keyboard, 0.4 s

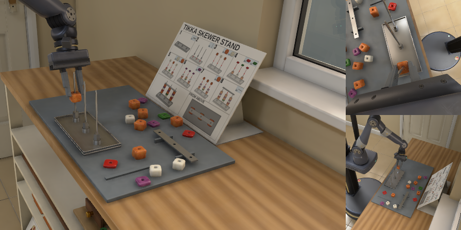R -264 472 1156, 21 91 -35, -84 -1 -54, 28. Base. Camera 585, 2 42 91, 100 -6 0

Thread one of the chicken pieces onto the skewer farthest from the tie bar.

> f34 z12
